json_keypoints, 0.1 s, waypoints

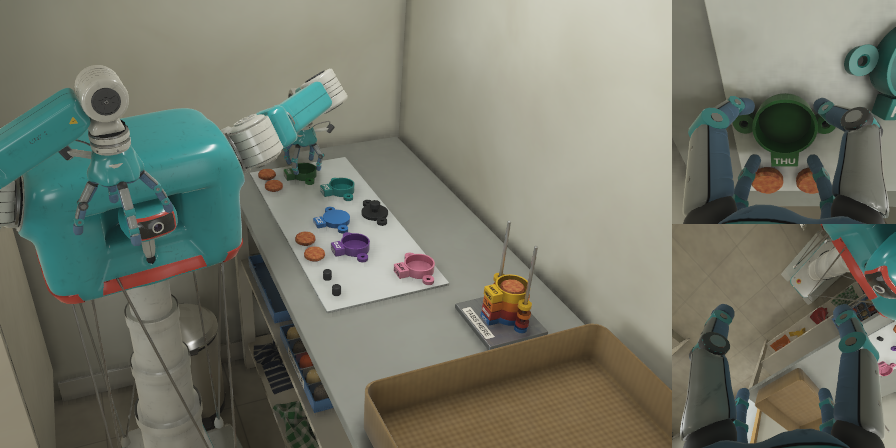R 345 -78 1313, 0 0 -100, 0 100 0, 126, tips 0 -73 123, 72 0 123, 0 72 123, -72 0 123. L -390 593 907, 0 0 -100, 79 61 0, 86, tips 0 49 123, 49 0 123, 0 -50 123, -49 0 123. Base. Camera 1370 -237 1925, -74 40 -54, 47 88 0
{"right": {"points": [344.9, -77.8, 1433.2, 344.8, -150.8, 1313.2, 344.8, -4.7, 1313.3], "thumb": [0.0, -72.6, 123.2], "index": [72.4, 0.0, 123.3], "middle": [0.0, 72.4, 123.3], "ring": [-72.4, 0.0, 123.3]}, "left": {"points": [-389.8, 593.5, 1026.6, -347.7, 625.6, 906.6, -431.7, 561.4, 906.5], "thumb": [0.0, 49.5, 123.3], "index": [49.2, 0.0, 123.1], "middle": [0.0, -49.6, 123.4], "ring": [-49.2, 0.0, 123.0]}, "base": [0.0, 0.0, 0.000]}

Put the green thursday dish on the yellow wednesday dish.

{"right": {"points": [345.0, -77.9, 1433.2, 344.9, -150.9, 1313.2, 344.8, -4.8, 1313.2]}, "left": {"points": [-389.9, 593.8, 1006.2, -347.6, 625.9, 886.3, -432.3, 561.9, 886.2], "thumb": [0.0, 49.7, 123.3], "index": [49.5, 0.0, 123.1], "middle": [0.0, -49.6, 123.3], "ring": [-49.6, 0.0, 123.0]}, "base": [0.3, 0.0, 0.000]}
